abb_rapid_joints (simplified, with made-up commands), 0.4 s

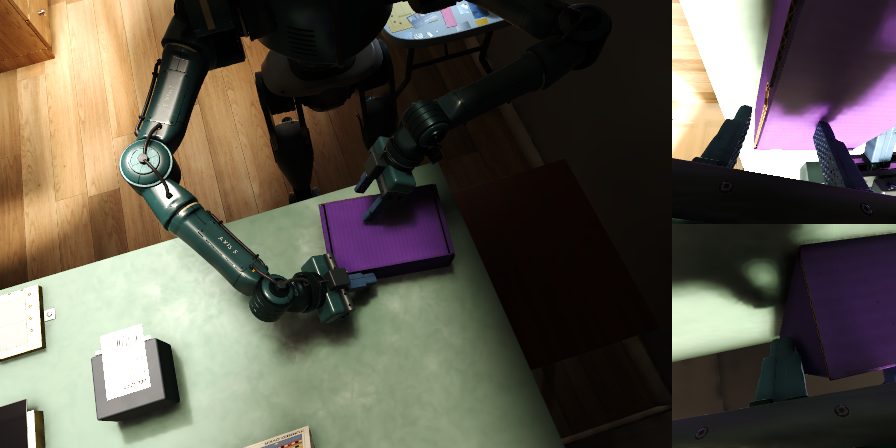R joints 84 32 -97 65 -34 62 -84, 562 -68 353, -8 81 -57, -100 -10 1, 0. L joints 95 32 -96 113 -91 52 -15, 420 -29 386, 13 -54 -83, 98 -6 19, 60. Torso joints 441. Base. Camera 817 -151 1259, -39 6 -92, 27 96 -6
T_ROB_R: MoveAbsJ [84.0,32.4,-97.1,64.6,-34.0,61.8,-83.5], v10, fine, tool0;
T_ROB_R: g_MoveTo 0.0;
T_ROB_L: MoveAbsJ [94.6,31.7,-95.9,112.5,-90.8,51.7,-14.9], v10, fine, tool0;
T_ROB_L: g_MoveTo 59.7;
Set_torso [440.7];
Set_base [0.0,0.0,0.0];

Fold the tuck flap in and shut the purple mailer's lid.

T_ROB_R: MoveAbsJ [84.0,32.4,-97.1,64.5,-33.9,61.8,-83.6], v10, fine, tool0;
T_ROB_R: g_MoveTo 0.1;
T_ROB_L: MoveAbsJ [93.8,31.5,-96.4,112.3,-91.1,51.5,-15.0], v30, fine, tool0;
T_ROB_L: g_MoveTo 59.6;
Set_base [0.0,-0.1,0.0];
